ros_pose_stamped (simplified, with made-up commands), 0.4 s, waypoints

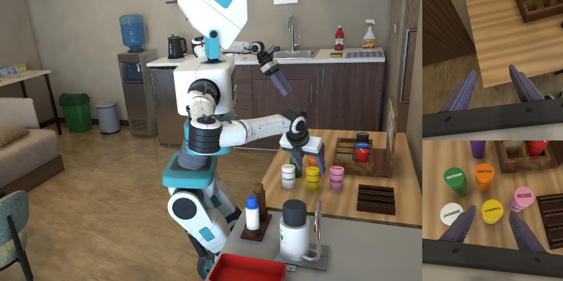R 414 -234 887, 28 48 -83, 86 -51 0, 72. L 371 395 1010, 54 -20 -82, -34 -94 0, 70. Base. Camera 262 -1450 1459, -14 93 -35, 99 12 -8
right_pose: {position: {x: 0.4136, y: -0.2339, z: 0.8871}, orientation: {x: -0.830, y: -0.473, z: -0.254, w: 0.147}}
right_gripper: {position: 0.0724}
left_pose: {position: {x: 0.3715, y: 0.3951, z: 1.0099}, orientation: {x: 0.939, y: -0.165, z: 0.297, w: 0.053}}
left_gripper: {position: 0.0698}
base: {forward: 0.0000, left: 0.0000, turn_left: 0.000}

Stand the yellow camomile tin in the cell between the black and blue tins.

right_pose: {position: {x: 0.4196, y: -0.2233, z: 0.8697}, orientation: {x: -0.831, y: -0.473, z: -0.255, w: 0.146}}
left_pose: {position: {x: 0.3713, y: 0.3951, z: 1.0100}, orientation: {x: 0.939, y: -0.165, z: 0.297, w: 0.053}}
